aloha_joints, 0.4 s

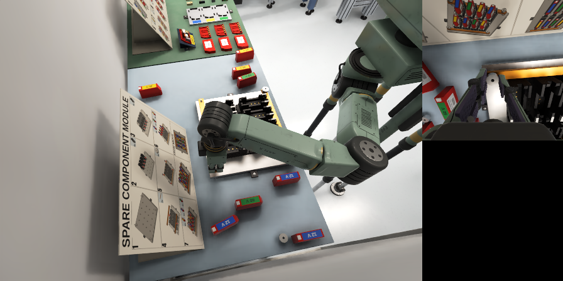R joints -62 103 77 85 78 103 159, 749 169 928, 0 -1 -100, -9 -100 1, 23. Torso joints 577. Base. Camera 805 451 1596, -8 -48 -87, -98 19 -2
[-1.080, 1.793, 1.348, 1.482, 1.355, 1.803, 2.781, 0.19, 0.577, 0.000, 0.000, 0.000]

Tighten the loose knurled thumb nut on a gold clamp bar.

[-1.079, 1.786, 1.341, 1.487, 1.365, 1.803, 2.882, 0.31, 0.577, 0.000, 0.000, 0.000]
